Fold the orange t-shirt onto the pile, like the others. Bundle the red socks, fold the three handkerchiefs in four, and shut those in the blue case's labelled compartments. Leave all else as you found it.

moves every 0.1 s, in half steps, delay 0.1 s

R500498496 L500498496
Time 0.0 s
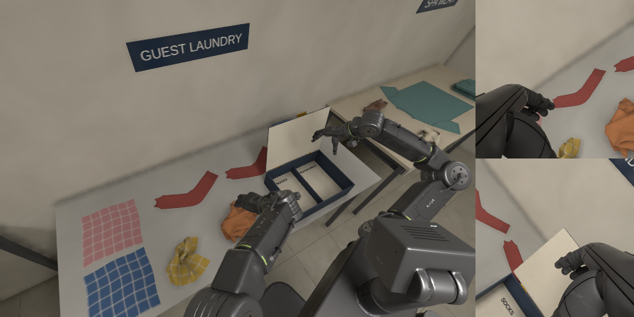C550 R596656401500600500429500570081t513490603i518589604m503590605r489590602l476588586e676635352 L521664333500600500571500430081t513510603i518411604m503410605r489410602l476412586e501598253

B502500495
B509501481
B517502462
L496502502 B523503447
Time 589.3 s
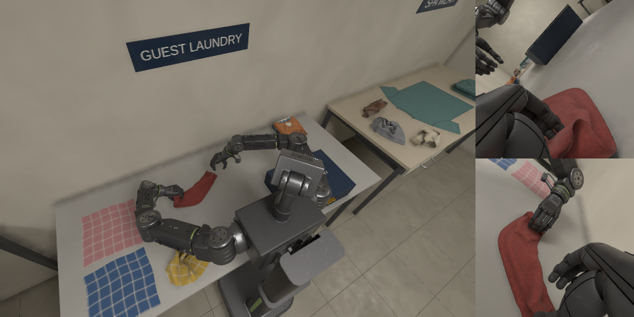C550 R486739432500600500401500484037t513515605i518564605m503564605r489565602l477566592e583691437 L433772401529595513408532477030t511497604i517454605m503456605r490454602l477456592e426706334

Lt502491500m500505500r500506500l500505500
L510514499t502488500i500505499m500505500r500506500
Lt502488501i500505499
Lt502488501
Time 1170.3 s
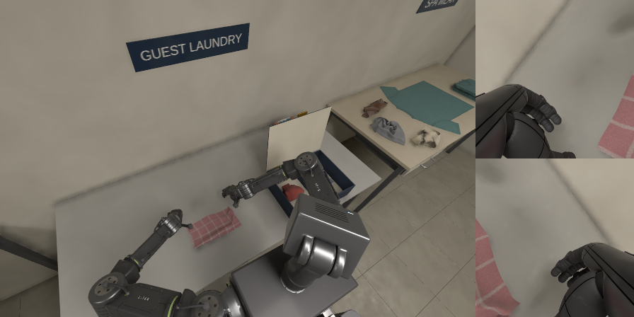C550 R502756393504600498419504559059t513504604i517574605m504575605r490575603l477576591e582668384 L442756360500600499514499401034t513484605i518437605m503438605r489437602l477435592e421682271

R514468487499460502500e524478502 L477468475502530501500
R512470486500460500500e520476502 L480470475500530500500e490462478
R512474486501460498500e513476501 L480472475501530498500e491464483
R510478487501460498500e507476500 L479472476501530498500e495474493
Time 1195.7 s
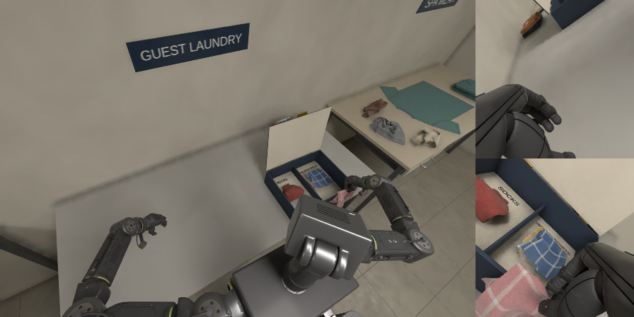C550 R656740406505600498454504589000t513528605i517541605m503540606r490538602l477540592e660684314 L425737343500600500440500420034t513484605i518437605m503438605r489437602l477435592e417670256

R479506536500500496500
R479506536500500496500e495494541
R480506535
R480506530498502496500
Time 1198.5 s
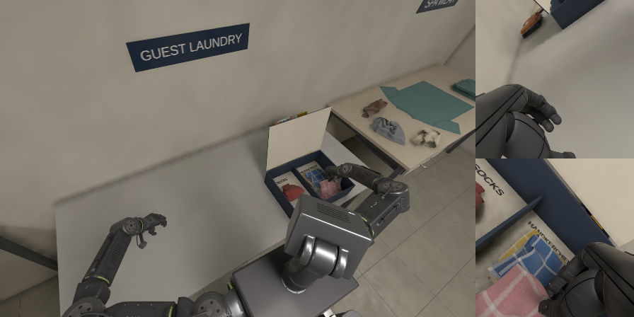C550 R643754430514599495456511589000t513528605i517541605m503540606r490538602l477540592e649665352 L425737343500600500440500420034t513484605i518437605m503438605r489437602l477435592e417670256

R481512528498500499500e468508539 Le502504501
R481510528498500499500e470514531
R481510528e470516531
R484510528498500499500e469516530
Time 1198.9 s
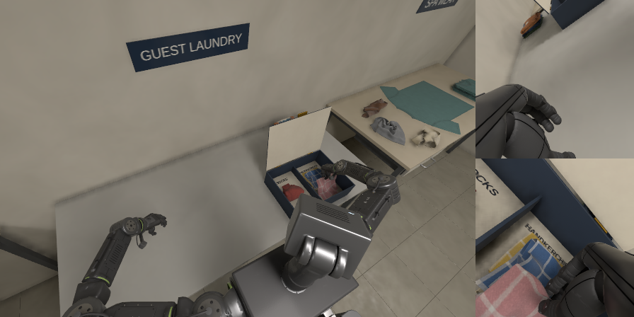C550 R640756435515599494456512589000t513528605i517541605m503540606r490538602l477540592e645666357 L425737343500600500440500420034t513484605i518437605m503438605r489437602l477435592e417670255

R485508530e468520532
R484508528499500497500e470520529
R486506524499500497500
R487504518
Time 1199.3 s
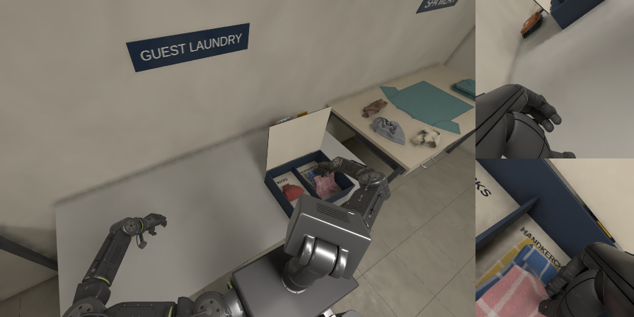C550 R638758440515599492456514589000t513528605i517541605m503540606r490538602l477540592e640669362 L425737343500600500440500420034t513484605i518437605m503438605r489437602l477435592e417670255

R493502512
R495500504500500500500
hold
hold
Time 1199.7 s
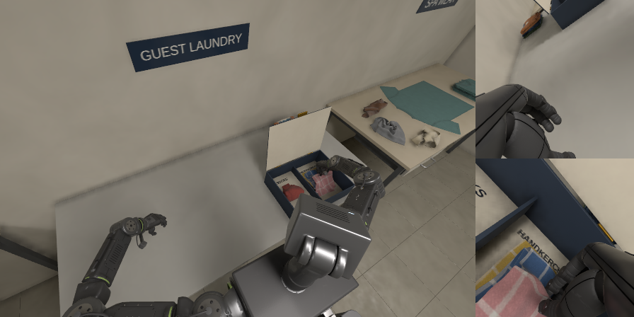C550 R636759443516598492456514589000t513528605i517541605m503540606r490538602l477540592e637671365 L425737343500600500440501420034t513484605i518437605m503438605r489437602l477435592e417670255

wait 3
R500492500
R498486503
R496482507
R493480508e498500503
R491482511e495504504
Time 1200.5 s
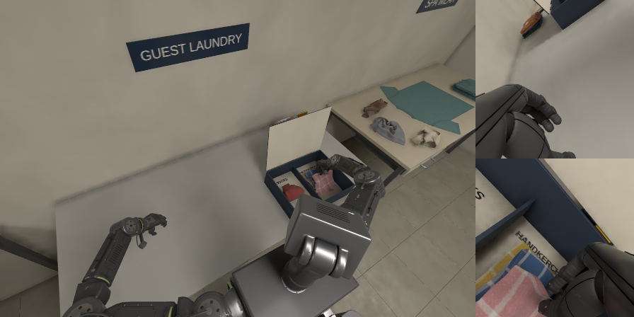C550 R636757444516598492456514589000t513528605i517541605m503540606r490538602l477540592e637670365 L425737343500600500440500420034t513484605i518437605m503438605r489437602l477435592e417670255

R490486513
R491496516
R489504515498500499500
R489512515
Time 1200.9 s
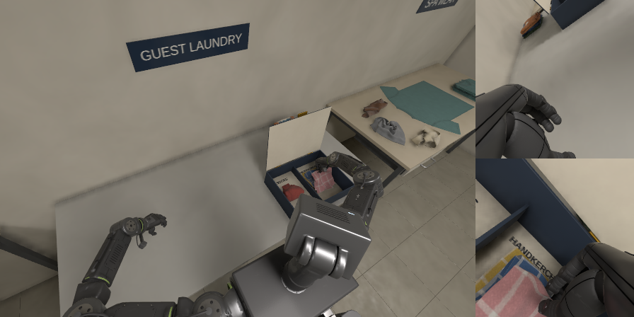C550 R635755446516598492456514589000t513528605i517541605m503540606r490538602l477540592e636671366 L425737343500600500440500420034t513484605i518437605m503438605r489437602l477435592e417670255

R490516513
R493520512498500499500
R494520510
R496518507
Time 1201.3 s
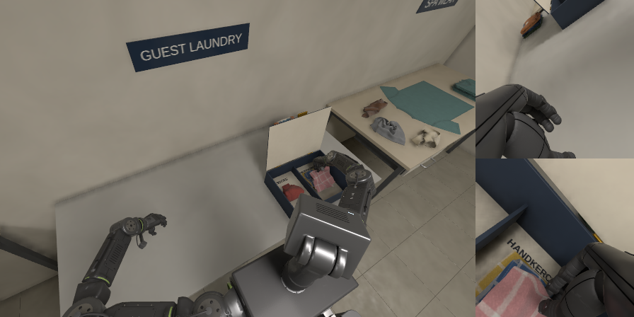C550 R633758449516598490456516588000t513528605i517541605m503540606r490538602l477540592e630676370 L425737343500600500440500420034t513484605i518437605m503438605r489437602l477435592e417670255

R495516504
hold
hold
hold
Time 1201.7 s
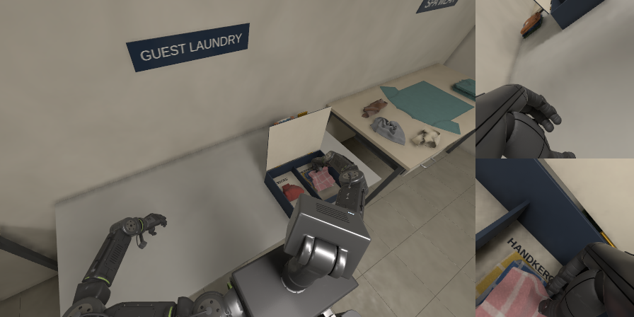C550 R632761450516598490456516588000t513528605i517541605m503540606r490538602l477540592e627679371 L425737343500600500440500420034t513484605i518437605m503438605r489437602l477435592e417670255

hold
hold
hold
R501496498
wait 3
R502494492
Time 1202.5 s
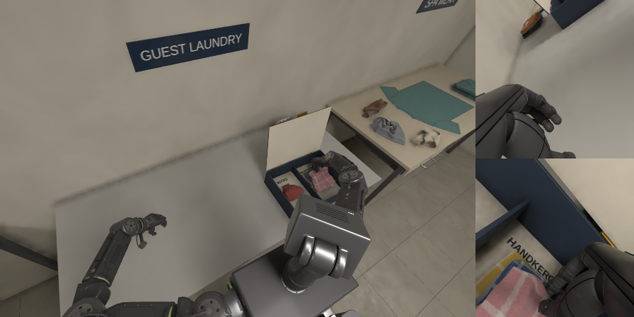C550 R632761450516598490456516588000t513528605i517541605m503540606r490538602l477540592e627679371 L425737343500600500440501420034t513484605i518437605m503438605r489437602l477435592e417670255

R505488487
R509482480503500499500
R511478477503500502500
R512478475503500502500
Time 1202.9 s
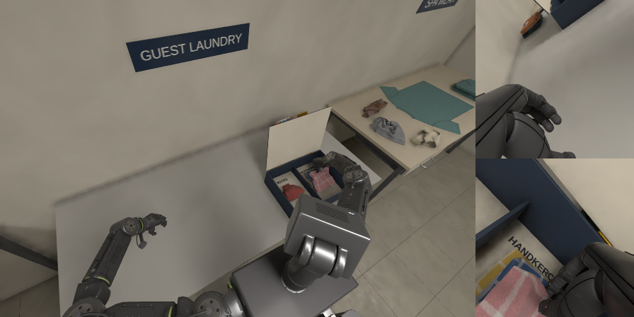C550 R633759449517598491456516589000t513528605i517541605m503540606r490538602l477540592e630676369 L425737343500600500440501420034t513484605i518437605m503438605r489437602l477435592e417670255

R513476473
R513476473502500501500
R513478473502500501500
R513478473503500502500
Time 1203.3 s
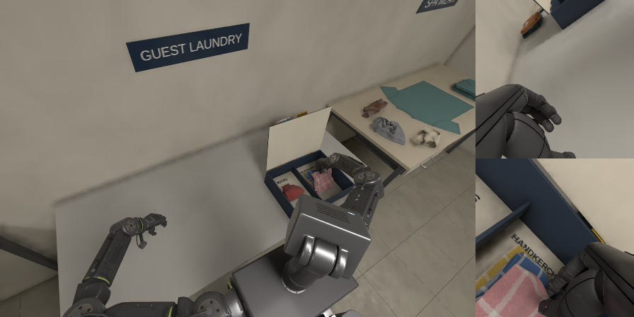C550 R636755444516598493456514589000t513528605i517541605m503540606r490538602l477540592e639670363 L425737343500600500440501420034t513484605i518437605m503438605r489437602l477435592e417670255

R513478470
R513478470
R512482472501500503500
R511484477
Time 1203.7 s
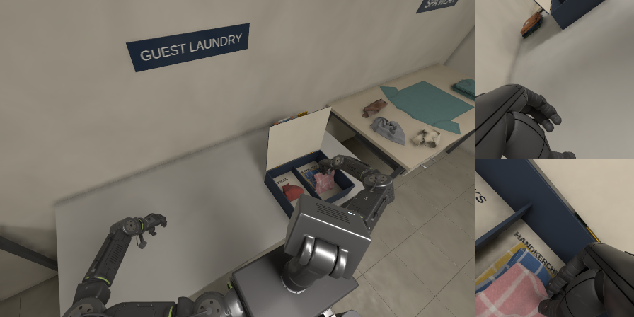C550 R638752439515599494456512589000t513528605i517541605m503540606r490538602l477540592e644668358 L425737342500600500440501420034t513484605i518437605m503438605r489437602l477435592e417670255

R509486480503500502500
R505490487502500501500
hold
R500498496
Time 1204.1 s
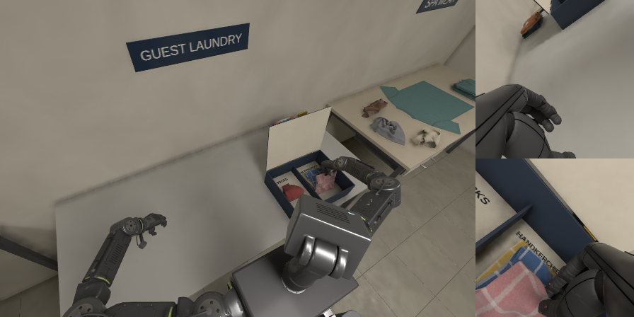C550 R639750437514599495456511589000t513528605i517541605m503540606r490538602l477540592e647667355 L425737342500600500440501420034t513484605i518437605m503438605r489437602l477435592e417670255

hold
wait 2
R504494489502500501500
R508492482
R511490477503500502500
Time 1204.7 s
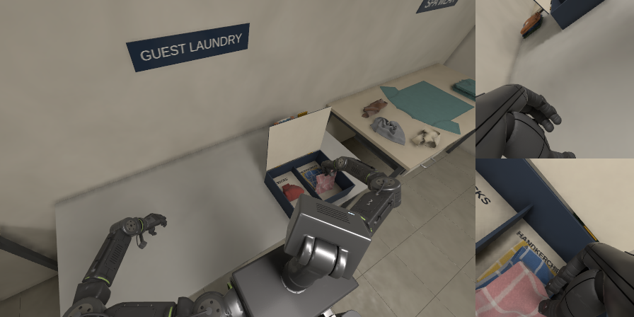C550 R640750436514599495456511589000t513528605i517541605m503540606r490538602l477540592e648667353 L425737343500600500440500420034t513484605i518437605m503438605r489437602l477435592e417670255

R511490477
R511492477
R510492478
R507494483
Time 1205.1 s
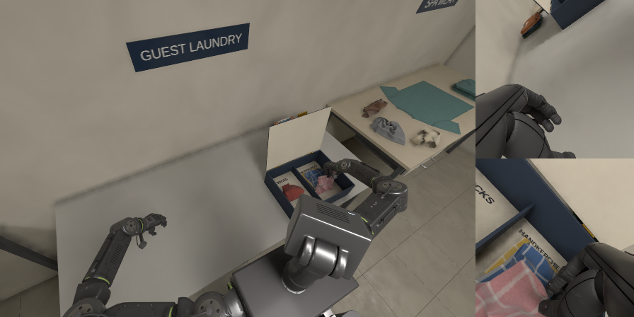C550 R642749432513599497456509589000t513528605i517541605m503540606r490538602l477540592e651666349 L425737342500600500440501420034t513484605i518437605m503438605r489437602l477435592e417670255

hold
R500498496
hold
hold
hold
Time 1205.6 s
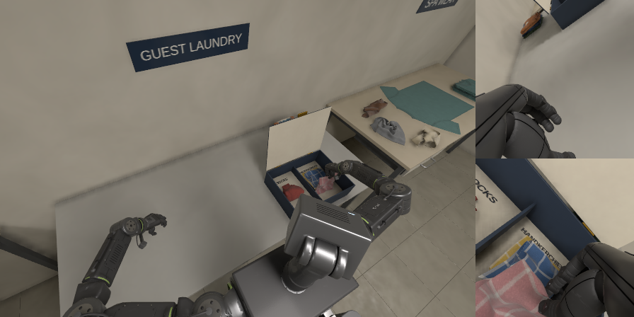C550 R643748431513599496456509589000t513528605i517541605m503540606r490538602l477540592e652666348 L425737343500600500440500420034t513484605i518437605m503438605r489437602l477435592e417670255

hold
R497502505
R494504510
R490508517498500499500
R488510521
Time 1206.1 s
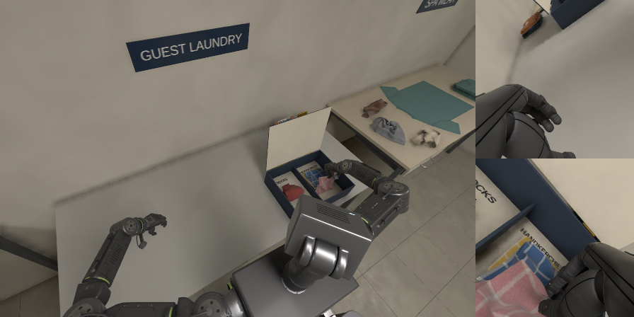C550 R642749433513599496456509589000t513528605i517541605m503540606r490538602l477540592e650666351 L425737343500600500440500420034t513484605i518437605m503438605r489437602l477435592e417670255

R484514523498500496500
R486518524
R487520522
R487520522498500499500
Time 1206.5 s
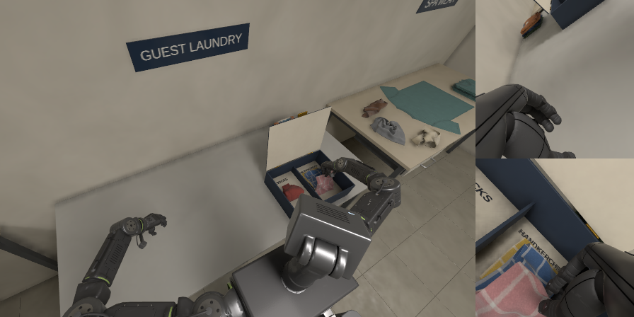C550 R639753437515599495456511589000t513528605i517541605m503540606r490538602l477540592e646668356 L425737343500600500440500420034t513484605i518437605m503438605r489437602l477435592e417670255

R485520521
R485522521497500498500
R486524520
R489524519
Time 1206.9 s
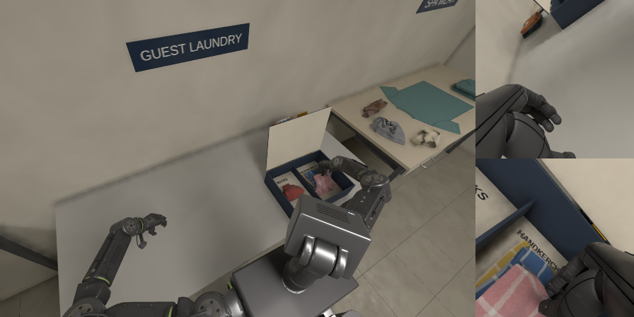C550 R637757441515599493456513589000t513528605i517541605m503540606r490538602l477540592e640671362 L425737343500600500440500420034t513484605i518437605m503438605r489437602l477435592e417670255

R490524517498500499500
R491522516497500498500
R492520514
R491516511
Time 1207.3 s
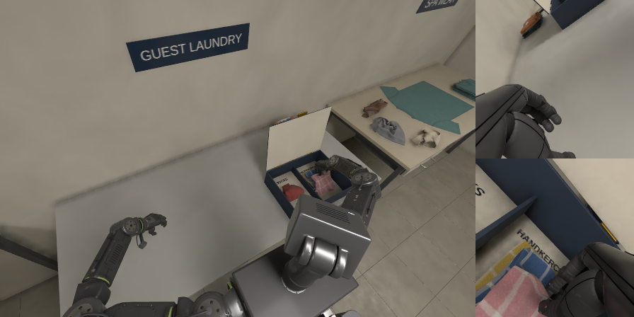C550 R635761445516598491456515589000t513528605i517541605m503540606r490538602l477540592e635675366 L425737343500600500440500420034t513484605i518437605m503438605r489437602l477435592e417670255

R493510508499500497500
hold
hold
hold
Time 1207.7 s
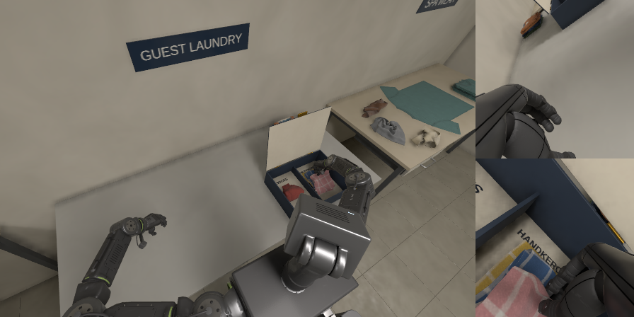C550 R635763446517598490456516588000t513528605i517541605m503540606r490538602l477540592e632677368 L425737343500600500440501420034t513484605i518437605m503438605r489437602l477435592e417670255

hold
R499498502503500502500t501511497i500496498m501498499r500502500l499501500
R496500507507500504500t501503499i500505501m500507500r499510501l496509501
R494502510512500507500t500493500i500516502m500517500r499519501l498519501
R491502511514500508500t500488500i500516500m500520500r499522500l500520500
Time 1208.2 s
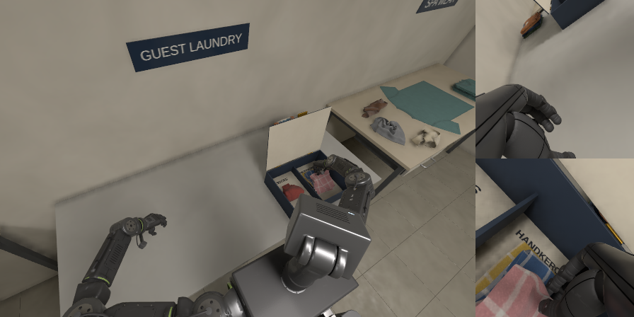C550 R634763447516599493456514589002t513529604i518544606m503543606r489543603l475544592e632678367 L425737343500600500440501420034t513484605i518437605m503438605r489437602l477435592e417670255

R490500513517500507500t500486500i500517499m500516499r500516500
R490498513517500507500t500492500m500509500r501509499l501507499
R491498511517500507500t500497500i500506500l501505500
R494496510514500508500m500501500l501503500
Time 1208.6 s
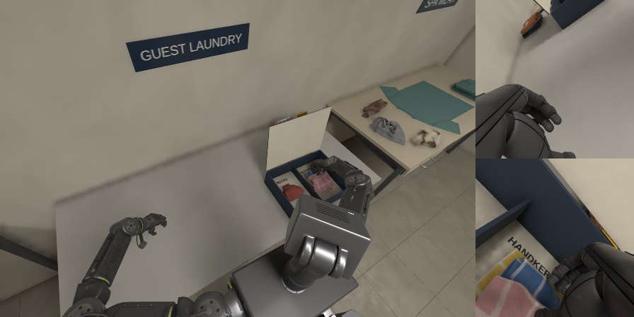C550 R633763450512599501456505589032t513517604i518561605m503561605r489562603l476561592e633680367 L425737343500600500440501420034t513484605i518437605m503438605r489437602l477435592e417670255

R497496505510500506500
R499496502
hold
hold
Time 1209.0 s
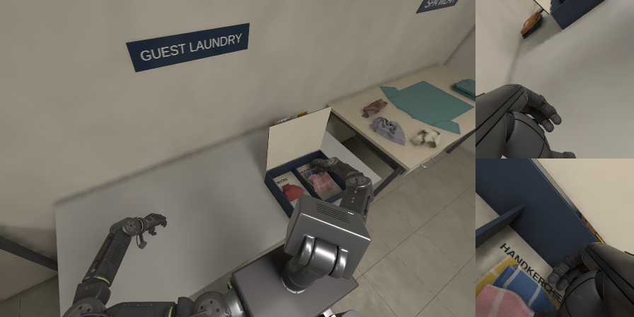C550 R632763452508599507456497590034t513516604i518563606m503562605r490563602l477564592e633681366 L425737343500600500440501420034t513484605i518437605m503438605r489437602l477435592e417670255

hold
hold
R499498497
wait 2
R499486497t500499500i500501500m500502500r500502500l500502500
R500474496
R501460494
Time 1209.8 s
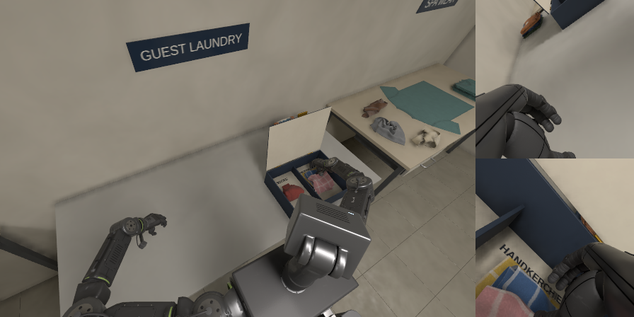C550 R632762452508599508456497590035t513516604i518563606m503563605r490564602l477565592e634681365 L425737343500600500440500420034t513484605i518437605m503438605r489437602l477435592e417670255

R502452492t500499500
R502442492
R503434488
R500424484501500503500
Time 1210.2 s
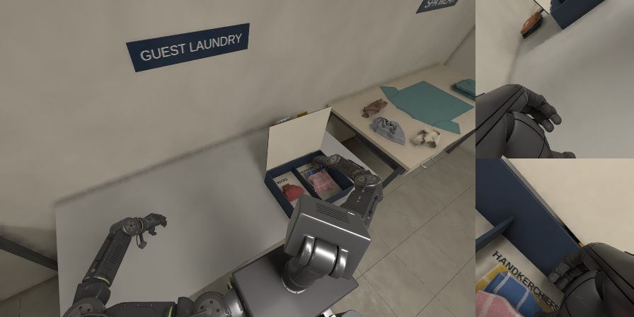C550 R632752450508599508456497590037t513515604i518564606m503564605r490565602l477566592e640673362 L425737343500600500440500420034t513484605i518437605m503438605r489437602l477435592e417670255

R500416479
R500410477501498505500
R501406475501498505500
R496404475500498507500
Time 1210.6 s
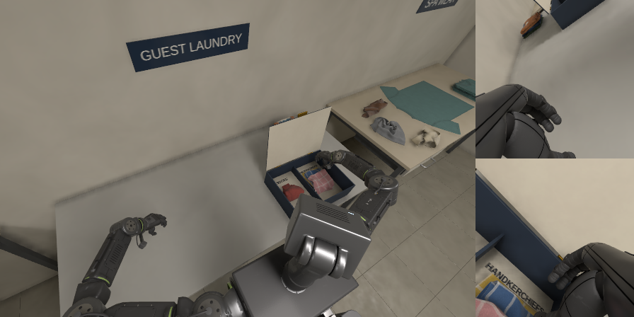C550 R632737447506599509455495589037t513515604i518564606m503564605r490565602l477566592e647666355 L425737342500600500440501420034t513484605i518437605m503438605r489437602l477435592e417670255

R494400478500498507500
R489398480500498512500
R484396484499496513500
R480394486498496515500
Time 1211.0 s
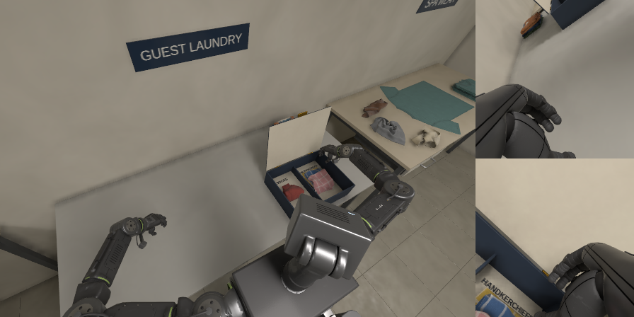C550 R631722444501600509455492589037t513515604i518564606m503564605r490565602l477566592e651664349 L425737343500600500440501420034t513484605i518437605m503438605r489437602l477435592e417670255

R478392487498498515500
R478396487499498518500
R479400488500498516500
R483412490499498513500
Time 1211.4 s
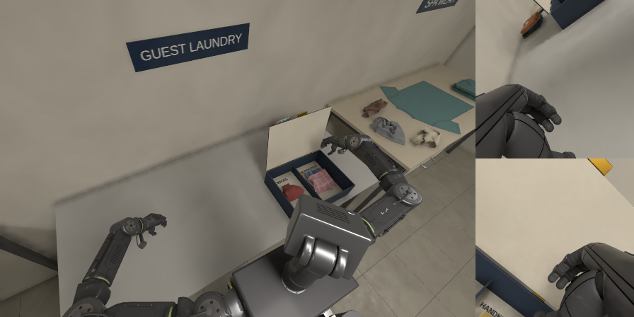C550 R627704442492599509455488588037t513515604i518564606m503564605r490565602l477566592e654662345 L425737343500600500440500420034t513484605i518437605m503438605r489437602l477435592e417670255

R484426491498498511500
R490454494
R494476494
hold
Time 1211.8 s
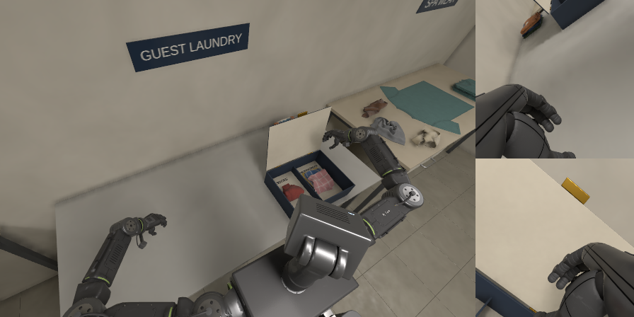C550 R624692441486599508454486588037t513515604i518564606m503564605r490565602l477566592e654661345 L425737343500600500440501420034t513484605i518437605m503438605r489437602l477435592e417670255

hold
hold
R488480505
R477458512
R463436520
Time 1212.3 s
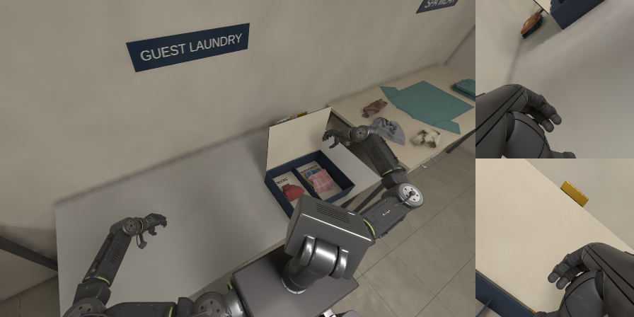C550 R623689442486599508454486588037t513515604i518564606m503564605r490565602l477566592e653661347 L425737342500600500440500420034t513484605i518437605m503438605r489437602l477435592e417670255

R456424523
R450414526
R449410528
R445414531
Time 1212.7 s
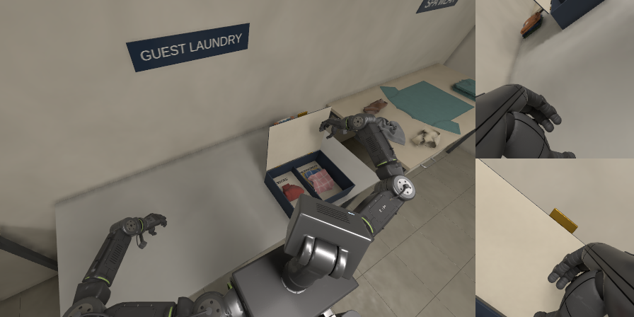C550 R615675447486599508454487588037t513515604i518564606m503564605r490565602l477566592e647658355 L425737343500600500440500420034t513484605i518437605m503438605r489437602l477435592e417670255

R444424532
R441440538e444466549
R443454543
R442470548
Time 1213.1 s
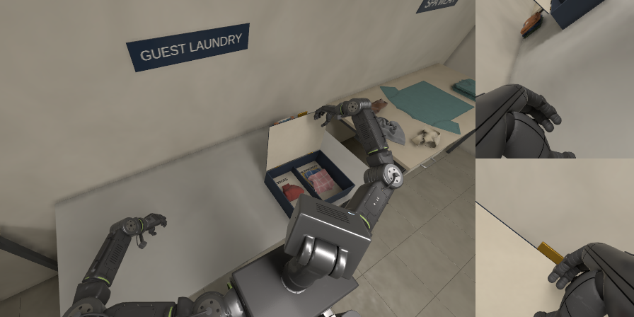C550 R606665453486599507454487588037t513515604i518564606m503564605r490565602l477566592e640654362 L425737343500600500440500420034t513484605i518437605m503438605r489437602l477435592e417670255

R447484548
R453494549
R461500547
R468504544
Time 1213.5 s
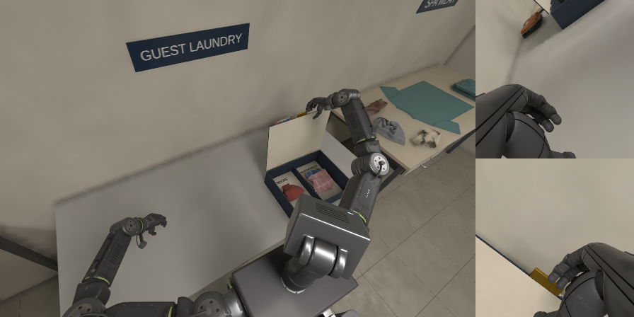C550 R596662463486599507454487588037t513515604i518564606m503564605r490565602l477566592e626649372 L425737343500600500440500420034t513484605i518437605m503438605r489437602l477435592e417670255

R474506541
R479506536
R483506529
R488504516
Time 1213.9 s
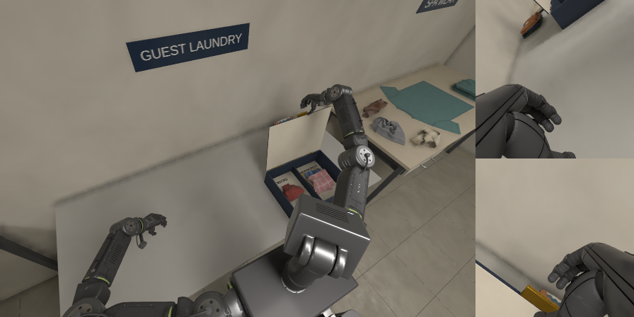C550 R592663471485599507454487588037t513515604i518564606m503564605r490565602l477566592e614647377 L425737343500600500440500420034t513484605i518437605m503438605r489437602l477435592e417670255

hold
hold
R502498497
hold
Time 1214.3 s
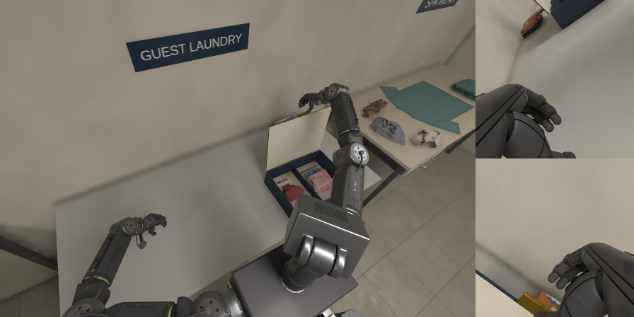C550 R591663472486599508454486588037t513515604i518564606m503564605r490565602l477566592e612646378 L425737342500600500440501420034t513484605i518437605m503438605r489437602l477435592e417670255

hold
R499504497
R499512495
R499520495
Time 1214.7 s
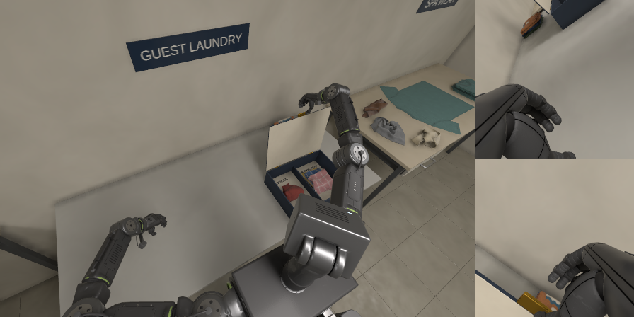C550 R591664472486599508454486588037t513515604i518564606m503564605r490565602l477566592e612646378 L425737343500600500440501420034t513484605i518437605m503438605r489437602l477435592e417670255

R499526495
R498530496
R498532496
R498528496
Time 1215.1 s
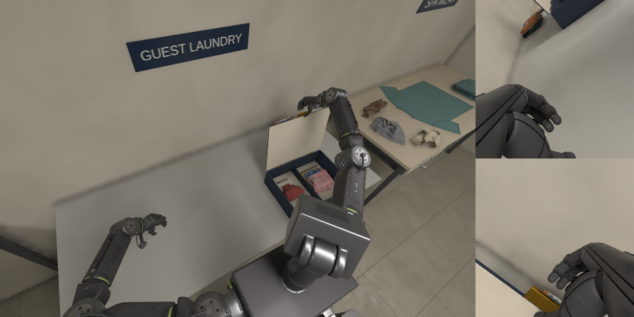C550 R591669472486599508454486588037t513515604i518564606m503564605r490565602l477566592e616650378 L425737342500600500440501420034t513484605i518437605m503438605r489437602l477435592e417670255

R498520496
R499510495
hold
hold
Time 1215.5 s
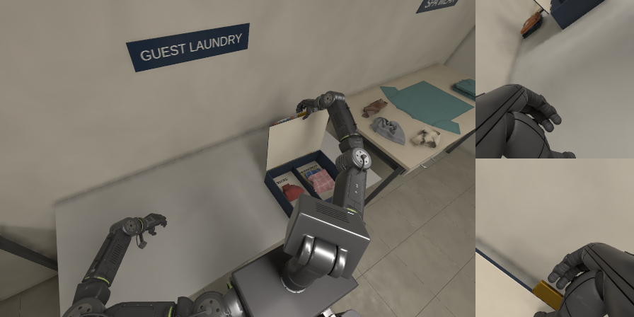C550 R590672472486599508454486588037t513515604i518564606m503564605r490565602l477566592e617652377 L425737343500600500440501420034t513484605i518437605m503438605r489437602l477435592e417670255

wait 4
R500500496
hold
hold
hold
Rt500503500i500496500m500497500r500497500l500498500
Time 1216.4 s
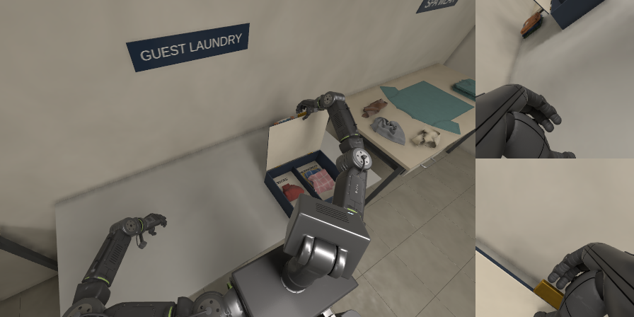C550 R590672472486599508454486588037t513515604i518564606m503564605r490565602l477566592e617652377 L425737343500600500440501420034t513484605i518437605m503438605r489437602l477435592e417670255

Rt500505500i500494500m500495500r500495500l500496500
Ri500494500r500495500
Rt500504500i500493500m500495500r500495500l500496500
Rt500504500i500493500m500495500r500495500l500495500
